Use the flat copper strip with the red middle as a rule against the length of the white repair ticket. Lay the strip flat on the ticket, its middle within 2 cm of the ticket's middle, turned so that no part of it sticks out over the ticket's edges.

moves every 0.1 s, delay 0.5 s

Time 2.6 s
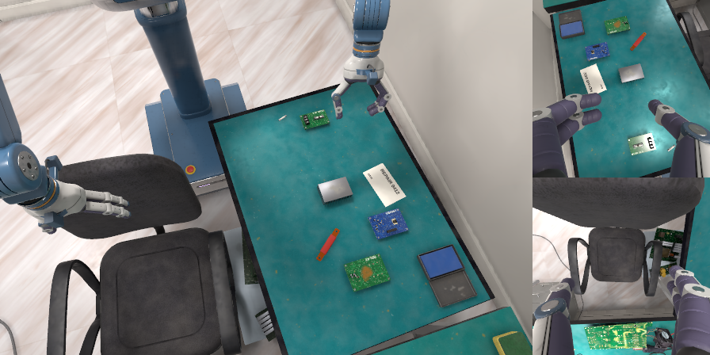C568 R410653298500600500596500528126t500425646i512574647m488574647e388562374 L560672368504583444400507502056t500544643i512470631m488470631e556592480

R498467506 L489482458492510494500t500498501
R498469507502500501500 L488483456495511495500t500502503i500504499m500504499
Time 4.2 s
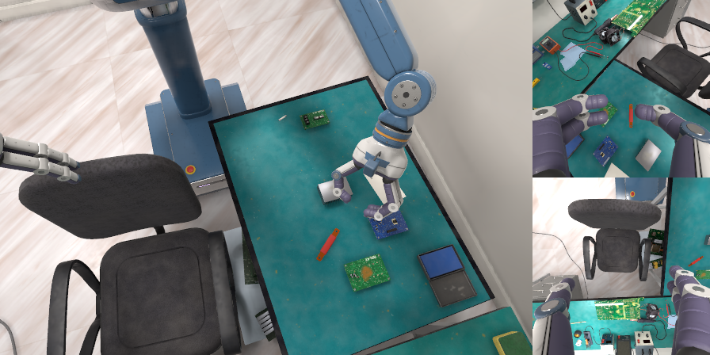C568 R410607297500600500596500528126t500425646i512574647m488574647e386554380 L545649299475577442421519558032t500525630i512476630m488476630e519581407

R496510512
L492512515
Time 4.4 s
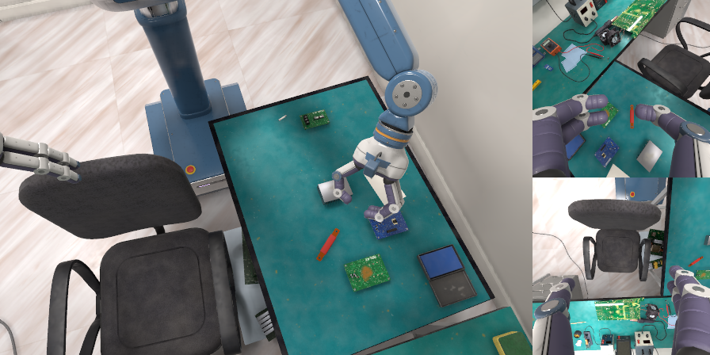C568 R410607297500600500596500528126t500425646i512574647m488574647e386554380 L545649299476577441421519558032t500525630i512476630m488476630e519581407

hold
hold
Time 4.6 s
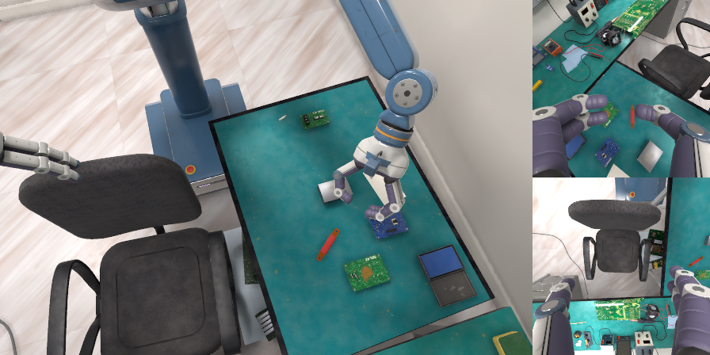C568 R410607297500600500596500528126t500425646i512574647m488574647e386554380 L545649299476577440421520558032t500525630i512476630m488476630e519581407

hold
hold
